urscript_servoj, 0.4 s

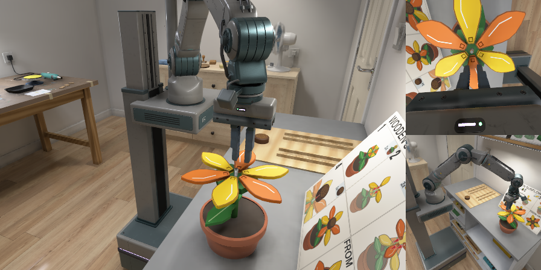R joints 53 43 1 73 0 64 -143, 436 -489 196, 1 2 -100, -100 -1 -1, 14. Torso joints 539. Base. Camera 554 -963 460, -36 84 -41, 92 40 0
servoj([0.9323, 0.7567, 0.0190, 1.2699, 0.0056, 1.1252, -2.5042])
rq_move(221)
set_torso([0.539])
set_base([0.000, 0.000, 0.0000])

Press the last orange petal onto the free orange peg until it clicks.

servoj([0.9411, 0.7932, 0.0166, 1.2447, -0.0015, 1.1009, -2.5126])
rq_move(255)
set_base([0.000, 0.000, -0.0003])
